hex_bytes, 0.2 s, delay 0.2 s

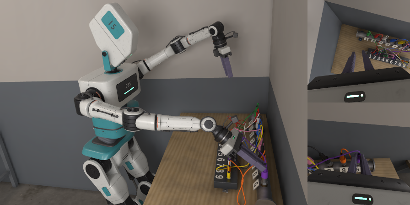R 341 688 906, 72 60 -34, -43 0 -90, 12. L 355 499 1479, 25 97 3, 14 0 -99, 27. Base. Camera 1659, -4 39 92, 99 11 0

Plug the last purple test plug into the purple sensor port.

800800800800800800C98800800800800800800CAD800800800
